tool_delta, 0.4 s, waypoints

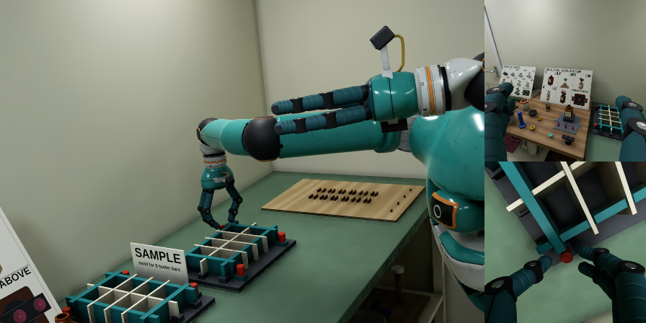R -113 532 1457, 0 100 -2, -85 -1 -52, 33, tips 0 -26 145, 12 24 146, -12 24 147. L 51 134 734, -98 7 21, 21 8 97, 126, tips 0 75 145, 12 -74 147, -12 -74 147. Base. Camera 1394, -3 25 97, 99 11 0

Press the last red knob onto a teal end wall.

R514492423498497500512t500495500i500506500m500506500 L500500500
